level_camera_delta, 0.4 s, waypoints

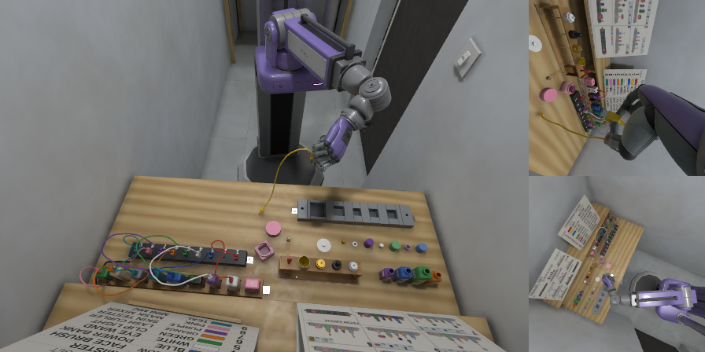R 113 567 431, -80 60 6, -8 -1 -100, 0, tips 20 34 104, 18 61 105, 7 32 69, -8 29 64, -17 31 56. Base. Camera 891, -2 83 55, 100 2 0

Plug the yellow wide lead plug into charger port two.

R498501499t500505497i501494497m500500500r500500499l500500500
